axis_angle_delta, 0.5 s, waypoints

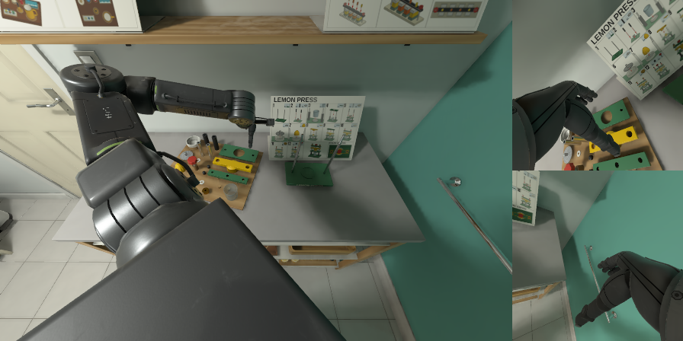R 520 -229 406, 0 0 -100, 100 0 0, 81, tips 13 -10 103, 18 89 104, 3 90 105, -11 90 102, -24 88 86. L 419 436 235, 0 0 -100, -71 -71 0, 81, tips 13 10 103, 18 -89 104, 3 -90 105, -11 -90 102, -24 -88 86. Base. Head 48 52. Camera 104 57 661, 41 46 -79, 74 -67 0

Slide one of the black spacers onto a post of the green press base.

right position: 0.0 0.0 0.0; rotation: 0.19 -0.96 -0.22 0.1
left position: -0.3 -0.2 -1.2; rotation: 0.25 0.13 0.96 0.8; thumb: 0.0 0.0 0.0; ring: 0.0 0.0 0.0
base: 0.0 0.0 0.0
